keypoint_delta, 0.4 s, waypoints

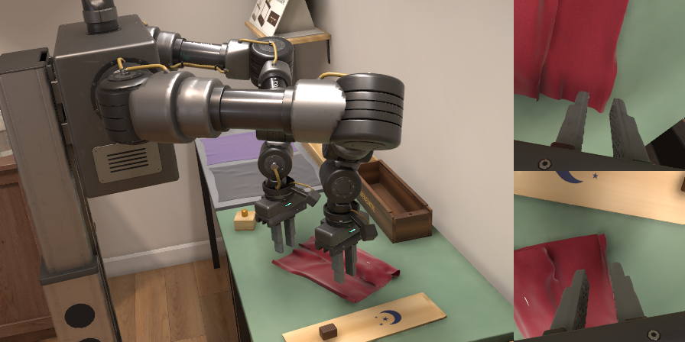R 107 690 1021, 0 100 0, -76 0 -66, 24. L -9 691 1156, 0 100 0, -75 0 -66, 23. Base. Camera 749, -4 40 91, 99 10 0

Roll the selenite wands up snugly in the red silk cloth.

R498546500499501501499500500 L494546497499499500499500500 B500500500
